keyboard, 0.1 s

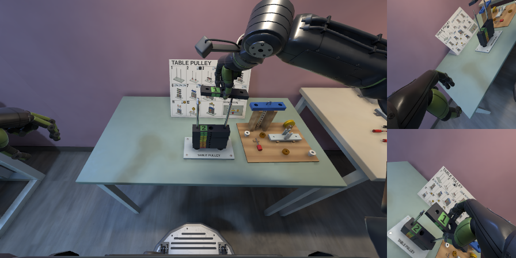R 93 259 392, 2 100 7, -15 -6 99, 34, tips 15 21 124, 24 71 125, 6 69 125, -10 43 56, -22 42 51. L -393 305 213, 0 100 0, -43 0 -90, 53, tips 15 -13 125, 24 -80 125, 6 -81 125, -10 -40 66, -21 -40 59. Base. Head 0 49. Camera 582, 0 75 66, 100 0 0

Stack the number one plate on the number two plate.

R> a4 s1 l2 x15
